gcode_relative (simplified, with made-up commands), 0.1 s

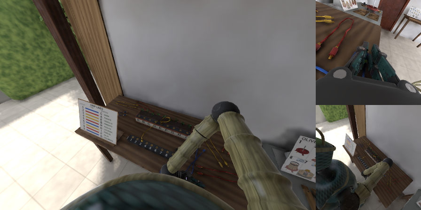R 369 -156 33, 10 -93 -35, -99 -10 0, 12. Base. Head 23 42. Camera 128 32 859, 69 29 -67, 39 -92 0

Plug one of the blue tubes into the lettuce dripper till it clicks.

G91 G1 X0.7 Y3.7 Z9.7 A0.5 B-0.1 C0.7 S0.5
